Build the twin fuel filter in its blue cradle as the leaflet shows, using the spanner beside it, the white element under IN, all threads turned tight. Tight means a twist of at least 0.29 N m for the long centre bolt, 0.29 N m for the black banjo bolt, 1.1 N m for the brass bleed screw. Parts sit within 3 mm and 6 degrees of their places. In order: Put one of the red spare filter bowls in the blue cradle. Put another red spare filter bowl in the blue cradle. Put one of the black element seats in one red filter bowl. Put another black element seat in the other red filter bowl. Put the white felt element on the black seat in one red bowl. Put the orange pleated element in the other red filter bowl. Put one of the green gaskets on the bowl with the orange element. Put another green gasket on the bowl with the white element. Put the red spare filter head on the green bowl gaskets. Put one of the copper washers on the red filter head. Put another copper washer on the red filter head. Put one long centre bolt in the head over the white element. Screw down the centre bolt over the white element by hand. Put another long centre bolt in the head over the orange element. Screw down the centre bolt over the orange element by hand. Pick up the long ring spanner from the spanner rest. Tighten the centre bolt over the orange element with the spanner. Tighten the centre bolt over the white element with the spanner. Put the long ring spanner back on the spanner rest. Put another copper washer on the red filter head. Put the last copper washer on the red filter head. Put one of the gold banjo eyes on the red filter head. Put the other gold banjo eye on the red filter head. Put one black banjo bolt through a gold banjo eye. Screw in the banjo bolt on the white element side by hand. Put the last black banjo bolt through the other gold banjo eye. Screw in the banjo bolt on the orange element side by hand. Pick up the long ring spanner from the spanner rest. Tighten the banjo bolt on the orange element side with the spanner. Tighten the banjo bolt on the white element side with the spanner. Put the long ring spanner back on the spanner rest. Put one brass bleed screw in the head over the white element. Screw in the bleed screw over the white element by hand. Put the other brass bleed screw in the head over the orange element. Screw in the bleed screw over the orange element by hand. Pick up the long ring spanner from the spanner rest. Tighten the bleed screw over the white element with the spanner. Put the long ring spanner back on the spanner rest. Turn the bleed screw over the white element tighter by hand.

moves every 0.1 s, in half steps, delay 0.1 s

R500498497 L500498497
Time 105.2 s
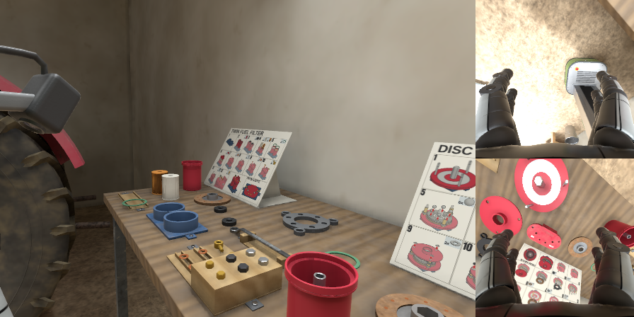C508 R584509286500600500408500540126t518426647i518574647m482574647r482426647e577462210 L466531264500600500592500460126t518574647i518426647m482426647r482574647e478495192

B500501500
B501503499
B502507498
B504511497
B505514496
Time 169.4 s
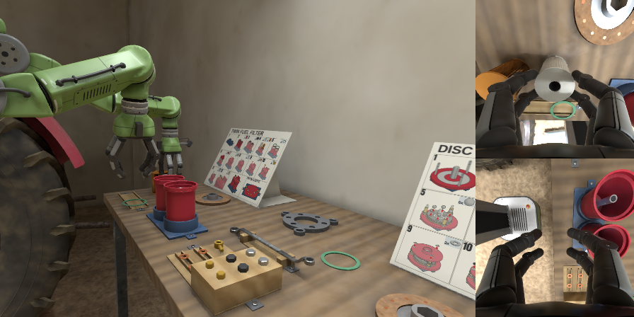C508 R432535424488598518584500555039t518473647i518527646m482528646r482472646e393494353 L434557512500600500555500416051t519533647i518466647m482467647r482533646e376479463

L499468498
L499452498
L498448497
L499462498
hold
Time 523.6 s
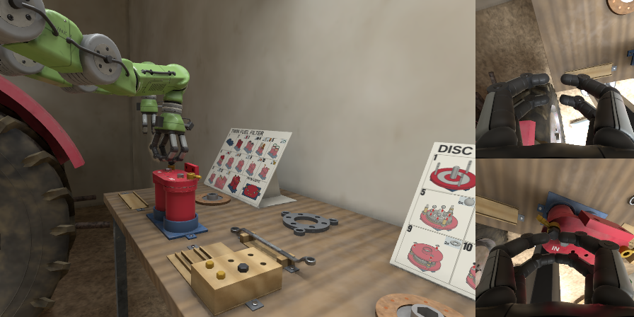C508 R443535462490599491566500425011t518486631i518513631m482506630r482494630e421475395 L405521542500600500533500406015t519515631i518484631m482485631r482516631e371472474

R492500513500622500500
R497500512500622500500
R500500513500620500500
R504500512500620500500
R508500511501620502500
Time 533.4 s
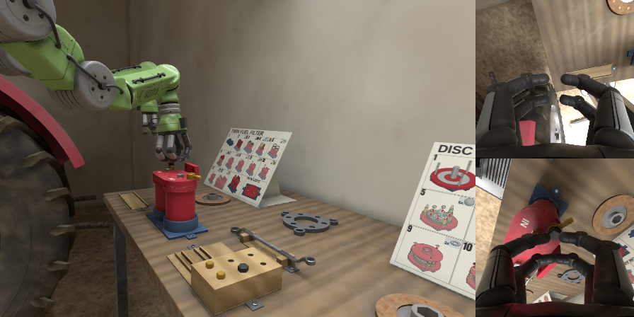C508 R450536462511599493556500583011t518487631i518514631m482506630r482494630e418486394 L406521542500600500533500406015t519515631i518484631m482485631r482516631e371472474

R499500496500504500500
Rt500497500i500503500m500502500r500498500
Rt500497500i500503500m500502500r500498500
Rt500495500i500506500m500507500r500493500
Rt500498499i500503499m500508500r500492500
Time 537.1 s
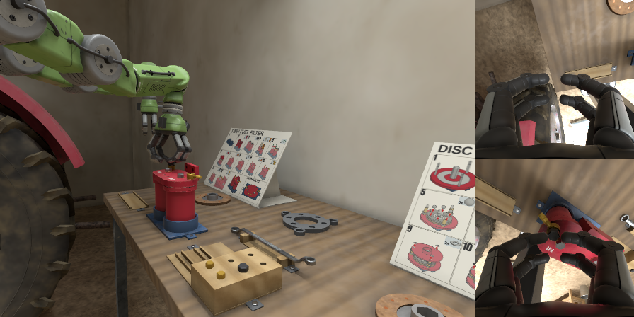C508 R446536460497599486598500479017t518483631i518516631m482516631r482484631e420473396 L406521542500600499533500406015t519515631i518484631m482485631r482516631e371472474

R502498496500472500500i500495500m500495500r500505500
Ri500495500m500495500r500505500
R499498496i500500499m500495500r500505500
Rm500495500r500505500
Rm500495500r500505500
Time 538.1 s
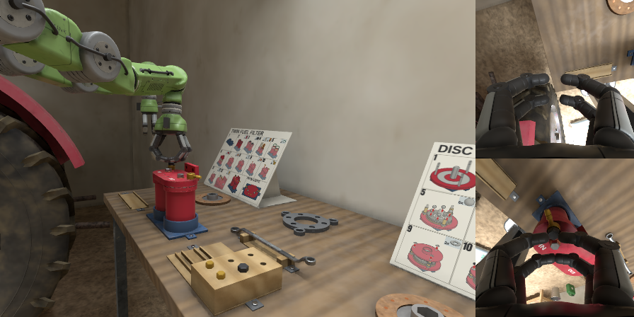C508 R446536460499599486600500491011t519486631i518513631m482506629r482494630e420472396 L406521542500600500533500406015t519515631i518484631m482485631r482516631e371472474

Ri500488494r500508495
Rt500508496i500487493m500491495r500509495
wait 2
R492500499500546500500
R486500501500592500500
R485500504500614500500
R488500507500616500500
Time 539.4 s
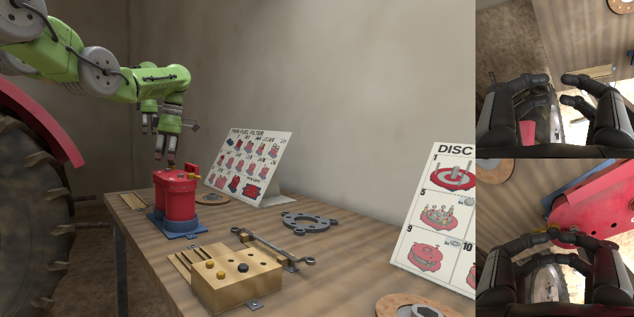C508 R442536465486599501491500400011t519486631i518513631m482506629r482494630e421481393 L405521542500600499533500406015t519515631i518484631m482485631r482516631e371472474

R507500512500616500500
R510500510500616500500
R512500506500614500500
R515500504500614500500
R516502501500616500500
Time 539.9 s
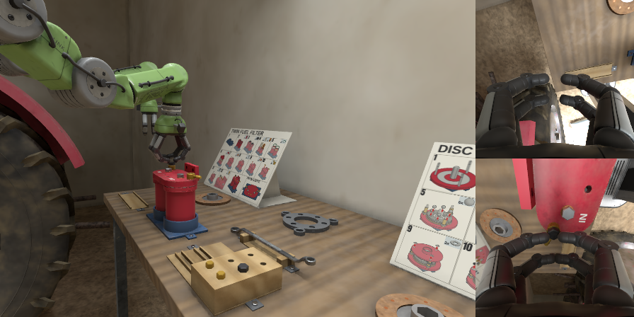C508 R444536469494599513409500458011t518486631i518512631m482506629r482494630e419486390 L405521542500600499533500406015t519515631i518484631m482485631r482516631e371472474

R518502497500616500500
R517502492500616500500
R516502488500616500500
R515502486499614498500
R512502483499614498500
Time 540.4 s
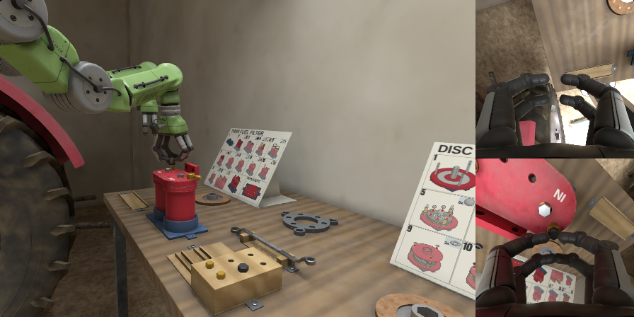C508 R449536469508599512418500557011t518486631i518513631m482506629r482494630e418488390 L406521542500600499533500406015t519515631i518484631m482485631r482516631e371472474

R510502480500616500500
R506502478500616500500
R503502478500614500500
R499502478498614501500
R496502478498616501500
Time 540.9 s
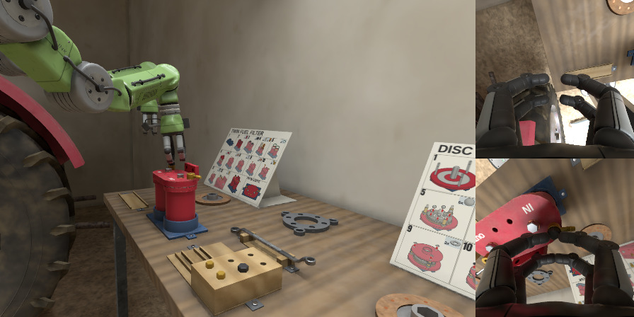C508 R451536465513599500509499600011t518486631i518513631m482506629r482494630e417487392 L406521542500600500533500406015t519515631i518484631m482485631r482516631e371472474

R492500479497616500500
R491500482499608498500
R492500486500568500500
R494500492500526500500
hold
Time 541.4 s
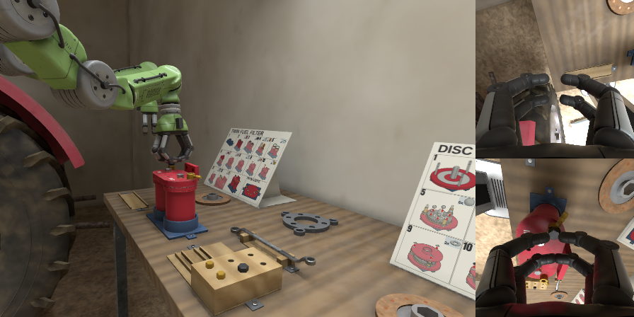C508 R450536461510599490573499568011t518486631i518513631m482506629r482494630e418486395 L406521542500600499533500406015t519515631i518484631m482485631r482516631e371472474

hold
Rt500505497i500490495m500493496r500507496
Rt500502499i500496499m500498499r500502499
Rt500499500i500501500m500501500r500499500
Rt500498500
Rt500497500i500502500m500502500r500498500
R499500496t500497500i500503500m500502500r500498500
Rt500495500i500506500m500507500r500493500
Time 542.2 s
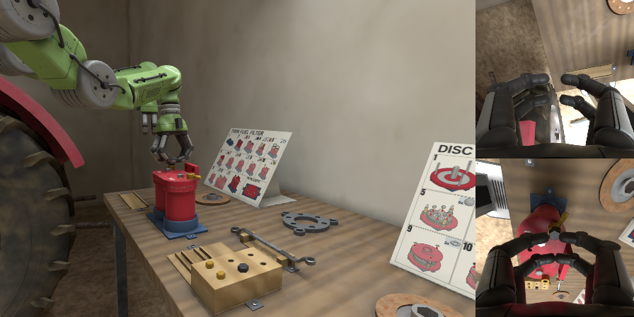C508 R450536461510599490573500568015t518484631i518515631m482508630r482492630e418486395 L406521542500600500533500406015t519515631i518484631m482485631r482516631e371472474

Rt500497499i500507499m500509500r500491500
Rt500499500i500504500m500508501
Rt500501500i500500499r500495501
Ri500498500m500503501
R499492498t500501500
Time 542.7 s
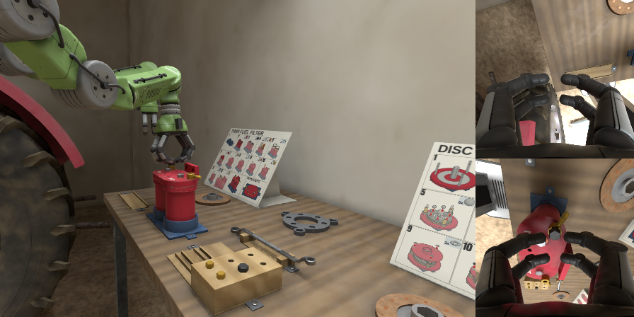C508 R450537461510599490573500568023t518481631i518520631m482517631r482483630e418486395 L406521542500600499533500406015t519515631i518484631m482485631r482516631e371472474

R499482498m500501500r500499500
R500470497i500499500
R499466496
R499476496
hold
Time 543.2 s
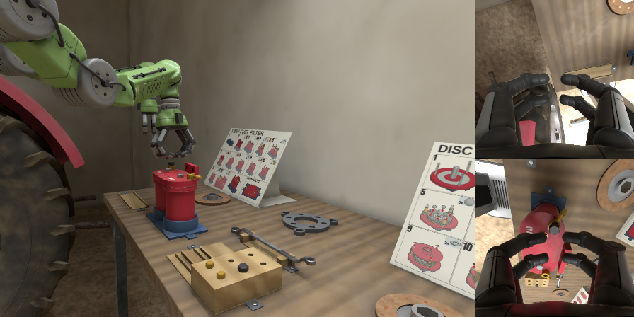C508 R450531461510599490573499568020t518482631i518518631m482518631r482482631e418485395 L406521542500600499533500406015t519515631i518484631m482485631r482516631e371472474

R500498497
hold
R501496492500496500500
R517486462499472506500
R535478426499444508500
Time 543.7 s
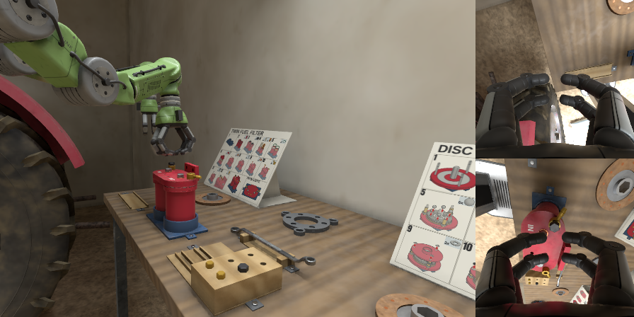C508 R450530460510599490571500571020t518482631i518518631m482518631r482482631e419485393 L406521542500600499533500406015t519515631i518484631m482485631r482516631e371472474

R547488405500428510500
R551502397500422510500
R552512396500420510500
R551516397499418508500
R550516400499420506500
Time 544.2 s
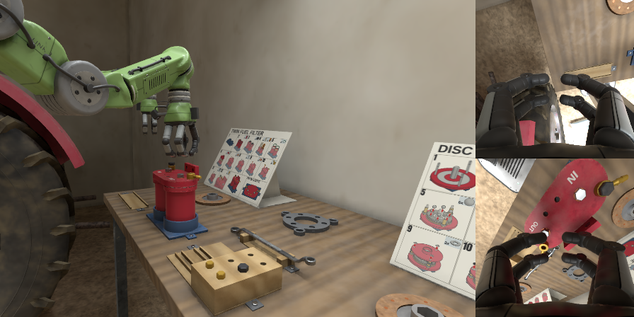C508 R462530436505600497511503599020t518482631i518518631m482518631r482482631e420491374 L406521542500600499533500406015t519515631i518484631m482485631r482516631e371472474

R550516400500420507500
R550516400502420506500
R551518397502420503500
R551518397502420503500
R549516399502420503500
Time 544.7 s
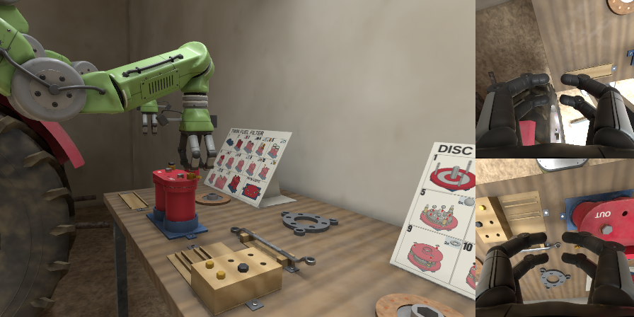C508 R476534411501600501442500581020t518482631i518518631m482518631r482482631e419492359 L406521542500600499533499406015t519515631i518484631m482485631r482516631e371472475

R549516399504420502500
R550516400506420501500
R549518401507420500500
R548520404509420498500
R543530411508420497500
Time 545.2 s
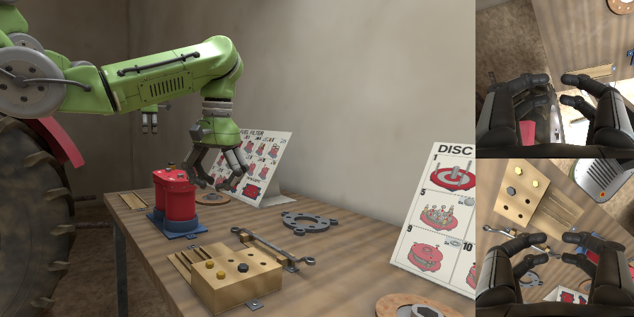C508 R489539385496600507403495522020t518482631i518518631m482518631r482482631e421490351 L406521542500600499533500406015t519515631i518484631m482485631r482516631e371472475

R540542420508422497500
R531556434508428497500
R523564450506436495500
R514572469506446495500
R508568484506458495500
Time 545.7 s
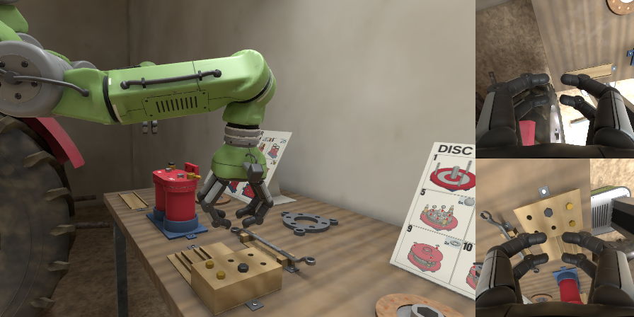C508 R497552368492599511409497458020t518482631i518518631m482518631r482482631e426491348 L406521542500600500533500406015t519515631i518484631m482485631r482516631e371472475

R501544494505476496500
R499516498500492497500
R497500500
hold
R499500498
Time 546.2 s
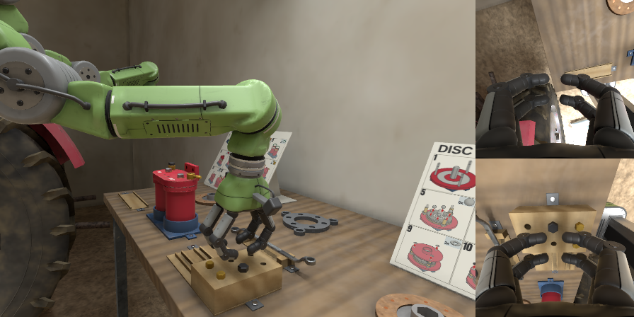C508 R498560367492599512416500445020t518482631i518518631m482518631r482482631e427493348 L406521542500600500533500406015t519515631i518484631m482485631r482516631e371472474

R502514499
R503526498
R503526498500498500500
R500518497
R499508498
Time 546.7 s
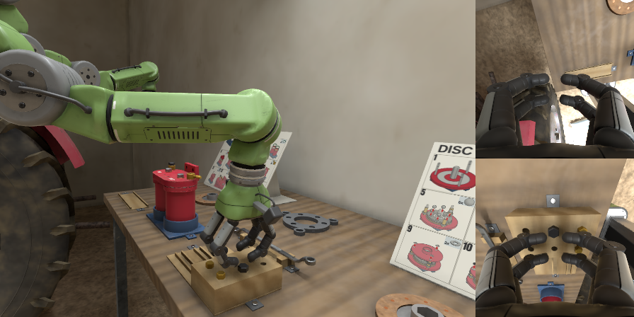C508 R499565366492599511417499445020t518482631i518518631m482518631r482482631e428493348 L406521542500600500533500406015t519515631i518484631m482485631r482516631e371472475

hold
hold
Rt500503500i500497500m500497500r500503500
Rt500505500i500495500m500495500r500505500
Rt500505500i500495500m500495500r500505500
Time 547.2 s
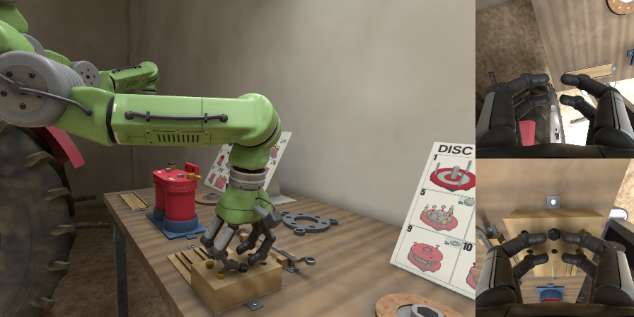C508 R499565366492599511417500445017t518483631i518517631m482517631r482483631e428494348 L406521542500600500533500406015t519515631i518484631m482485631r482516631e371472475

Rt500504500i500495500m500495500r500505500
Rt500499500i500498500m500495500r500505500
Ri500500499m500495500r500505500
Ri500500499m500495500r500505500
Rt500499500m500495500r500505500
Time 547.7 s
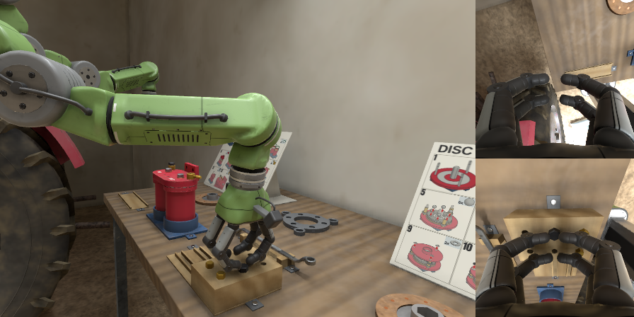C508 R499565366492599511417500445012t518485631i518513631m482509631r482491631e428494348 L406521542500600500533500406015t519515631i518484631m482485631r482516631e371472475

Rt500501500i500499500m500499500r500501500
Rt500504498i500495498m500497497r500503497
Rt500506497i500492496m500494495r500506495
Rt500505498i500493497m500495497r500505497
hold
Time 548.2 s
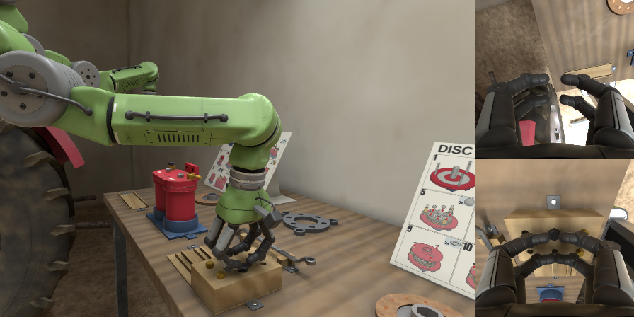C508 R499565366492599511417500445011t518486630i518513630m482506629r482494629e428494348 L406521542500600500533500406015t519515631i518484631m482485631r482516631e371472475

Rt500505498i500492497m500495498r500505498
Ri500491496m500494497r500506497
Rt500506497i500490495m500493496r500507496
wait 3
R499494498
R499486498
R499470498
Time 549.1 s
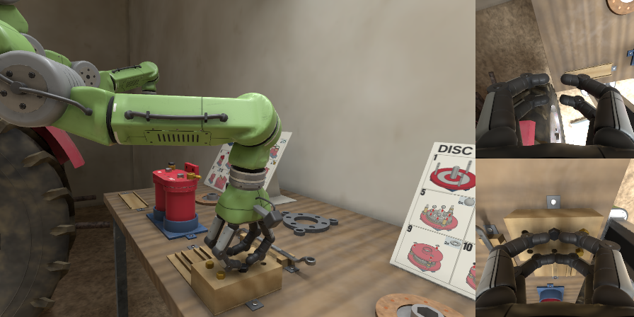C508 R499565366492599511417500445011t518486631i518513631m482506629r482494629e428493348 L406521542500600500533500406015t519515631i518484631m482485631r482516631e371472475

R497456502502496499500
R482450529499472496500
R463454558498444494500
R455456573496430495500
R456456575496428495500
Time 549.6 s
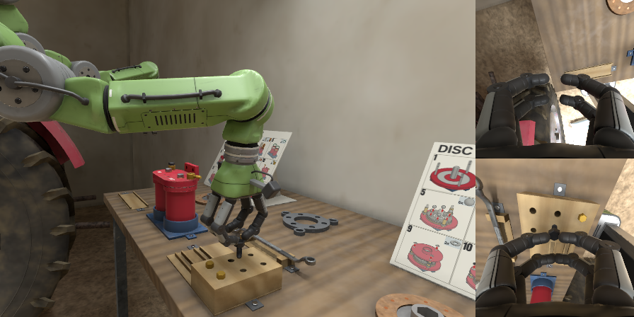C508 R494554374493599509434502425011t518486631i518513631m482506629r482494629e423491350 L406521542500600500533500406015t519515631i518484631m482485631r482516631e371472475

R456456575498428497500
R455458573499428498500
R455456571497428500500
R455456571498428501500
R455456573498430501500
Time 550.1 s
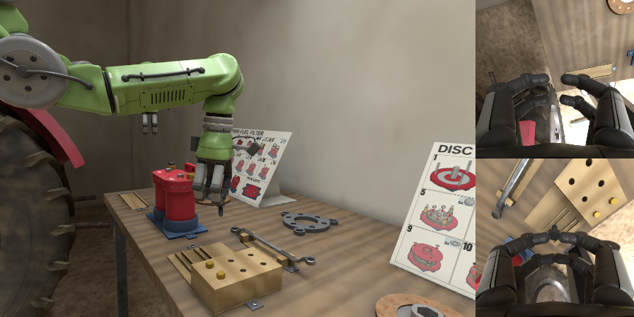C508 R483542394493600500495500400011t518486631i518513631m482506629r482494629e420485356 L406521542500600500533500406015t519515631i518484631m482485631r482516631e371472475

R457456572498430501500
R457456572498428504500
R457456572496428505500
R457460572498430507500
R457466569499432506500
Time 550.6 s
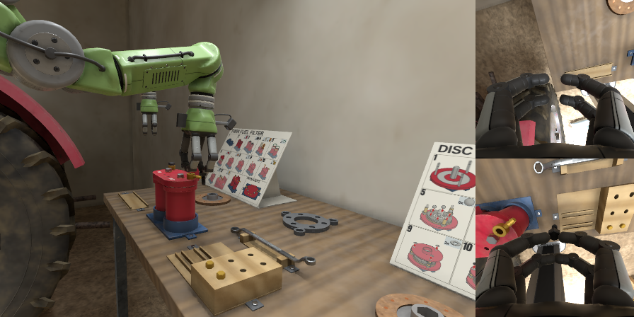C508 R471531414493599492557497418011t518486631i518513631m482506629r482494629e421476365 L406521542500600500533500406015t519515631i518484631m482485631r482516631e371472474

R461480564499436506500
R467494552499446506500
R480502530499468506500
R492502509
hold
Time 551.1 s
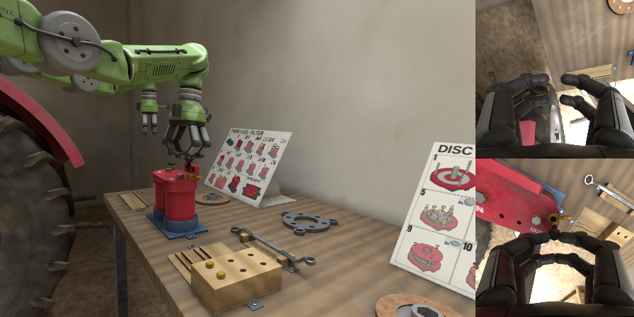C508 R463528427493599487587500450011t518486631i518513631m482506629r482494629e422472373 L406521542500600499533500406015t519515631i518484631m482485631r482516631e371472474

R501498494503500500500
hold
hold
R501502502
R504506505502500499500
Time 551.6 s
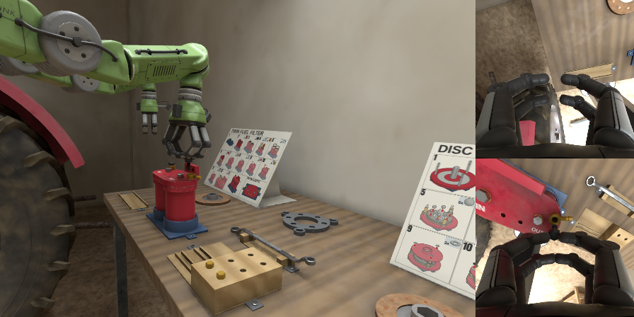C508 R463528427493599488587501450011t518486631i518513631m482506629r482494629e422472373 L406521542500600500533500406015t519515631i518484631m482485631r482516631e371472474

R506506505
R505506504
R503506500503500500500
R500506497
R500506497
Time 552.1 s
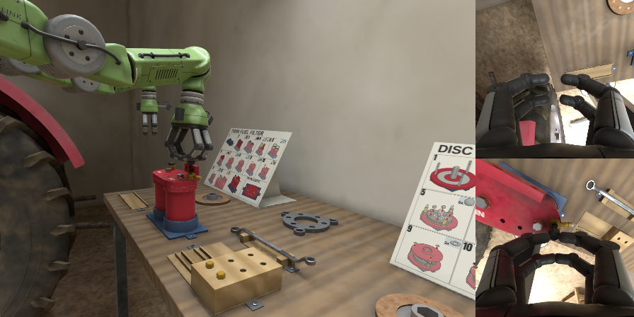C508 R465530429493599490587501451011t518486631i518513631m482506629r482494629e423473373 L406521542500600499533500406015t519515631i518484631m482485631r482516631e371472474

R500506497
hold
hold
hold
R498504497
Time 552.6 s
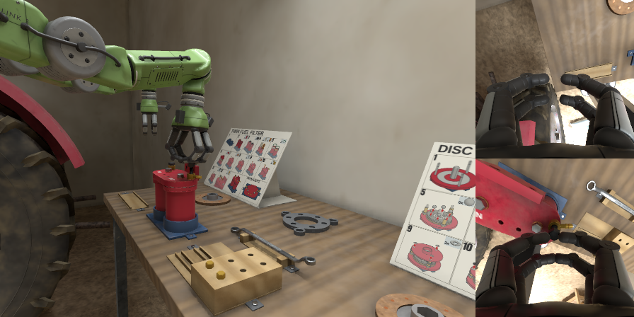C508 R465532429493599490587501451011t518486631i518513631m482506629r482494629e423474373 L406521542500600499533500406015t519515631i518484631m482485631r482516631e371472474

R498510497
R498512497
R500510497
R500508497
R500506497
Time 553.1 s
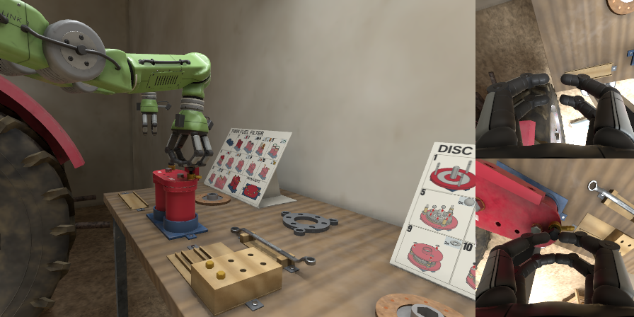C508 R465534429493599490587501451011t518486631i518513631m482506629r482494629e423475373 L406521542500600500533500406015t519515631i518484631m482485631r482516631e371472474

hold
hold
hold
R494502502497548500500i500489494m500492496
R490500507496596501500t500507496i500488493m500492495r500508495
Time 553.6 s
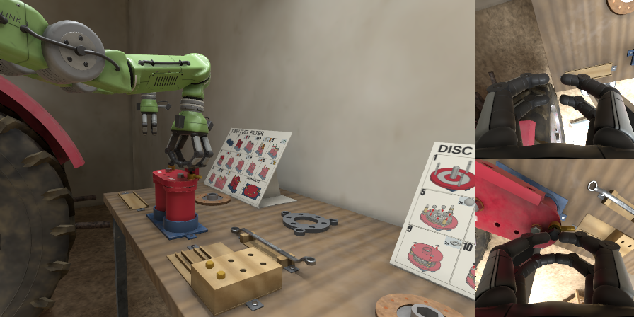C508 R464535429492599490580501440011t518486631i518513631m482506629r482494629e423476373 L405521542500600500533500406015t519515631i518484631m482485631r482516631e371472475

R490500510498616501500
R492500513500618500500
R495500514500620500500
R498500514500620500500
R502500513501618502500
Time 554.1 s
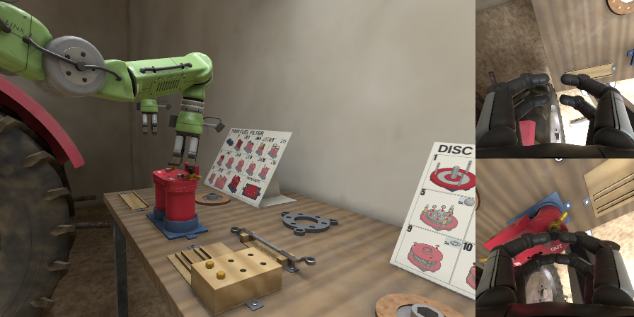C508 R462535433487599502487500401011t518486631i518513631m482506629r482494629e423483372 L406521542500600500533500406015t519515631i518484631m482485631r482516631e371472475

R505500514501616502500
R508500511500618500500
R512500509500618500500
R513500508500618500500
R515500504501618502500
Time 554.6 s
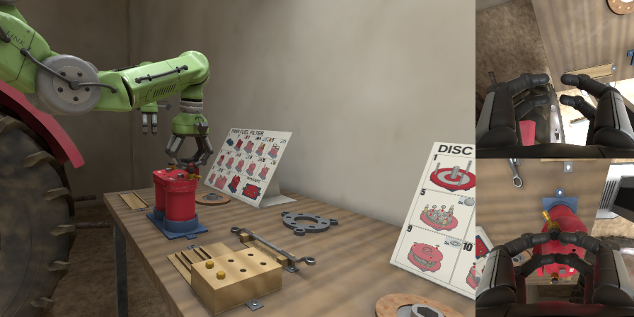C508 R465535437496599513407501464011t518486631i518513631m482506629r482494629e421491370 L405521542500600500533500406015t519515631i518484631m482485631r482516631e371472475

R516500501501618502500
R516500498500618500500
R515500494500616500500
R514500489500616500500
R512500486500618500500
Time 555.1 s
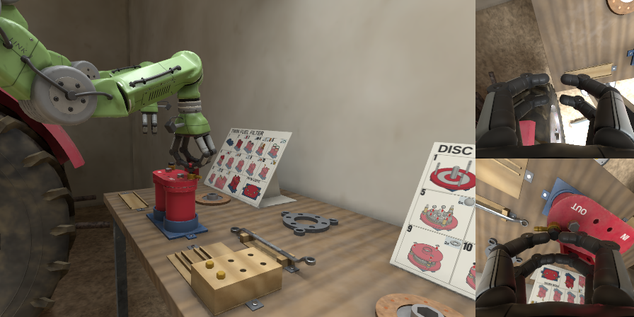C508 R470535436509599511423500564011t518486631i518513631m482506629r482494629e420494370 L406521542500600500533500406015t519515631i518484631m482485631r482516631e371472475

R509500486500618500500
R507500482500618500500
R504500482500618500500
R498500481500618500500
R497500482500618500500
